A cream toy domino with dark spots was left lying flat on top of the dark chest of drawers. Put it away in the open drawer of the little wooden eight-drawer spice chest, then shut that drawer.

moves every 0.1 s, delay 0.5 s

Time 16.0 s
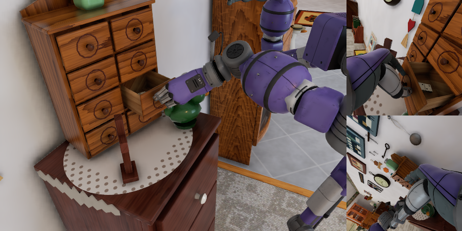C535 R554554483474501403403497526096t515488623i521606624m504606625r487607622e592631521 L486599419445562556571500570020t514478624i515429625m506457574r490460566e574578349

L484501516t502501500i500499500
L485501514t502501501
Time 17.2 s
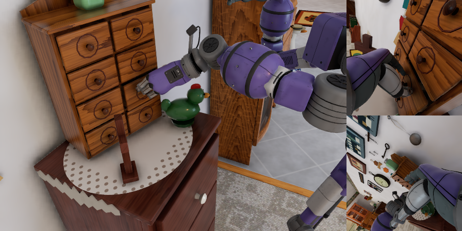C535 R554554483474501403403497526096t515488623i521606624m504606625r487607622e592630521 L474599432445562556571500570021t515478625i515428626m506456574r490460566e572579370

L499501501t502501500i500501500
hold
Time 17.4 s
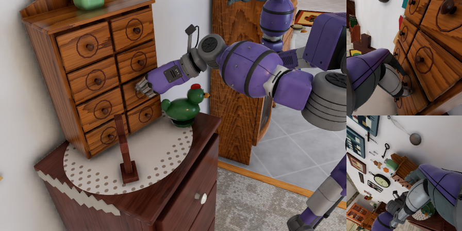C535 R554554483474501403403497526096t515488623i521606624m504606625r487607622e592631521 L473599432445562556572500570021t515478625i515428626m506456574r490460566e572579371

L500500501
L503498498499500499500t503500499
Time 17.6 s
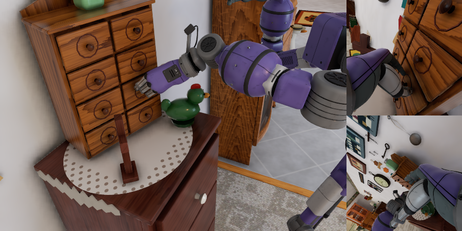C535 R554554483474501403403497526096t515488623i521606624m504606625r487607622e592631521 L472599433445562556571500570021t515478625i515428626m506456574r490460566e572579373

L508495493498500498500t502503499i500498499
L514491488497500497500t501508500i500492500
L518488485497500496500t499513501i500487500
L520486485496500495500t498516500i500483500
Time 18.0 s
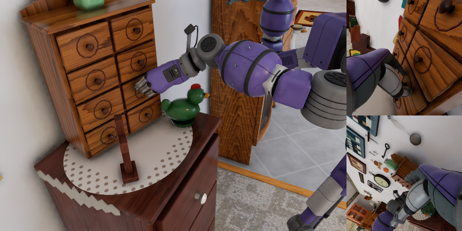C535 R554554483474501403403497526096t515488623i521606624m504606625r487607622e592630521 L472599433445562556571500570021t515478625i515428626m506456574r490460566e572579373

L520486486496500495500t498518500i500482500
L520484487496500496500t499518500i500482500
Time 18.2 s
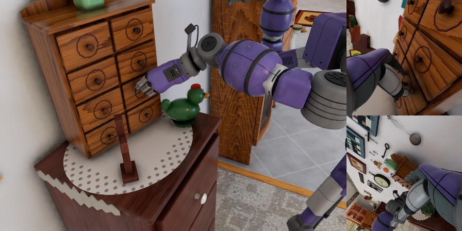C535 R553554483474501403403497526096t515488623i521606624m504606625r487607622e592631521 L473599432445563556572500570021t517478624i515428626m506456574r490460566e572579372

L520484487496500496500t500516499i500487499e507481484
L520484488496500495500t500511498i500490498e510476486
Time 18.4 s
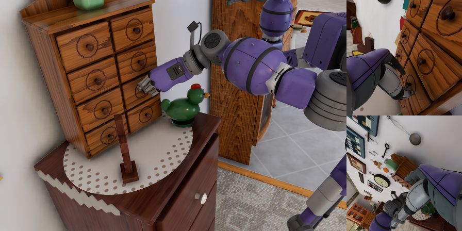C535 R554554483474501403403497526096t515488623i521606624m504606625r487607622e592631521 L477596429447565554571500570031t517485624i515421626m506456574r490460566e572576366

L520484488496500495500
L520484489496500496500
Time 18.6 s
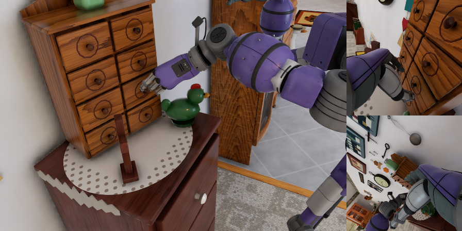C535 R554554483474501403403497526096t515488623i521606624m504606625r487607622e592631521 L481593426449569552571500570047t515495624i515410626m506456574r490460566e573573362

L518486489496500496500
L515488490497500496500
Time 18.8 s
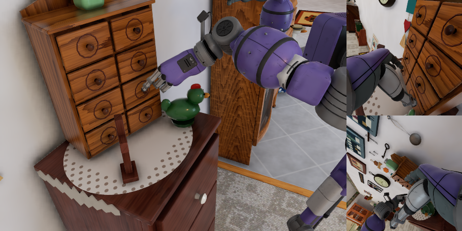C535 R554554483474501403403497526096t515488623i521606624m504606625r487607622e592631521 L484591423450571550571500570061t515505625i515401625m506456574r490460566e574572360

L512491493497501497500
L506495496
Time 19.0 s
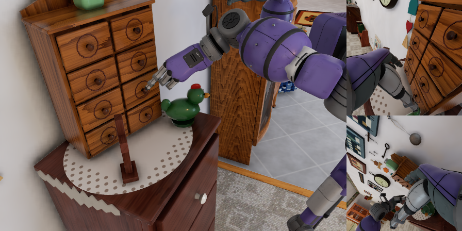C535 R554554483474500403403497526096t515488623i521606624m504606625r487607622e592631521 L489588421453574548571500570070t515511623i515395624m506456574r490460566e575567357

L502498499
hold
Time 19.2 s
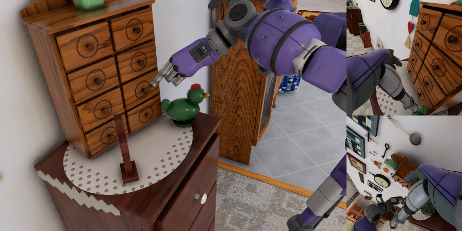C535 R554554483474501403403497526096t515488623i521606624m504606625r487607622e592631521 L493585418454576546571500570072t515512623i515394624m506456574r490460566e577563355

hold
hold
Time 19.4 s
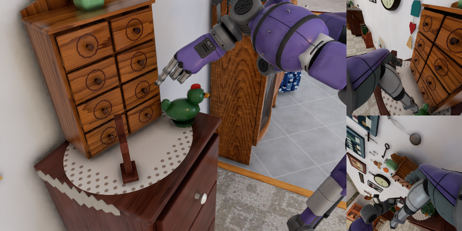C535 R554554483474501403403497526096t515488623i521606624m504606625r487607622e592631521 L496582416457578544571500570072t515513623i515394624m506456574r490460566e579560352

hold
hold
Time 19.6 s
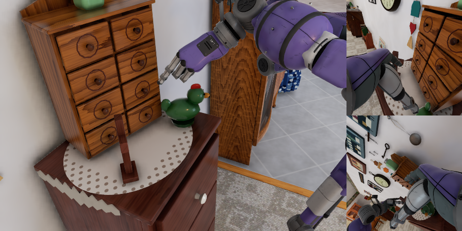C535 R554554483474501403403497526096t515488623i521606624m504606625r487607622e592631521 L497582415457579544572500570072t515513623i515394624m506456574r490460566e579560352

hold
hold
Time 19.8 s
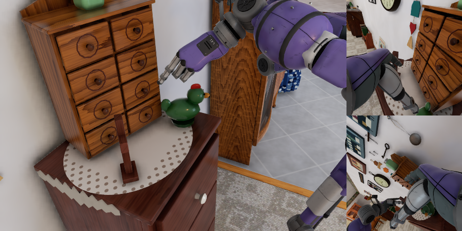C535 R554554483474501403403497526096t515488623i521606624m504606625r487607622e592631521 L497582415457579544572500570072t515513623i515394624m506456574r490460566e579560352

hold
hold
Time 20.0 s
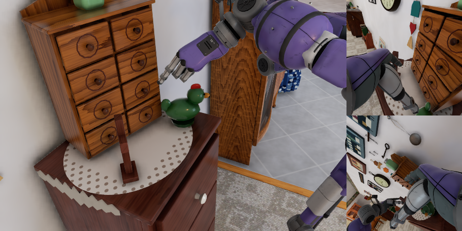C535 R554554483474501403403497526096t515488623i521606624m504606625r487607622e592631521 L497582415457579544572500570072t515513623i515394624m506456574r490460566e579560352

hold
hold
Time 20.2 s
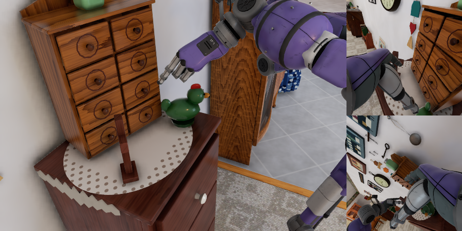C535 R554554483474501403403497526096t515488623i521606624m504606625r487607622e592630521 L497582415457579544572500570072t515513623i515394624m506456574r490460566e579560352

hold
hold
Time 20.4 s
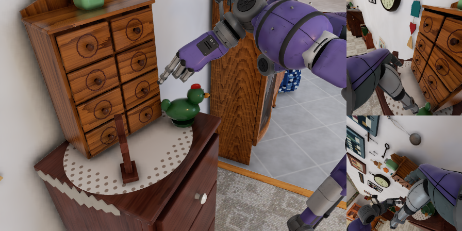C535 R554554483474501403403497526096t515488623i521606624m504606625r487607622e592630521 L497582415457579544572500570072t515513623i515394624m506456574r490460566e579560352

done
